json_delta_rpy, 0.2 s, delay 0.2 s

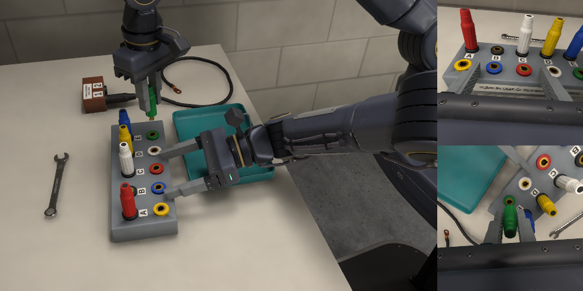R 593 -347 134, 0 0 -100, 84 54 0, 21. L 598 -227 54, 94 -21 -27, -22 -98 0, 90. Camera 731 289 585, -31 -69 -66, -92 39 2

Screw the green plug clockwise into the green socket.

{"right": {"position": {"x": -0.6, "y": -0.4, "z": -0.4}, "grip": 0.00}, "left": {"position": {"x": 0.2, "y": 0.3, "z": 0.0}}}
